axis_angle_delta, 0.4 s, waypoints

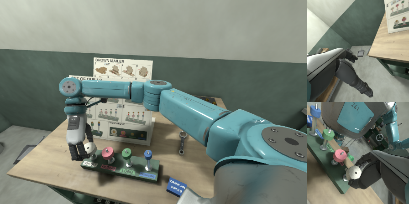R 497 -65 920, 0 0 -100, -75 66 0, 42, tips 15 17 124, 24 74 125, 7 74 125. L 516 236 1001, 0 0 -100, -100 0 0, 96, tips 15 12 123, 21 -106 124, 4 -106 125. Base. Head -46 36. Camera 157 -63 1310, 56 -58 -59, -72 -70 0

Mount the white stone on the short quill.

right position: 0.0 0.0 -1.2; gripper: 2.8; thumb: 0.1 1.7 -0.3; index: -0.1 -1.0 -0.2; middle: 0.0 -0.8 -0.2
left position: 0.0 0.0 0.0
base: 0.0 0.0 0.0
head: 0.1 0.0
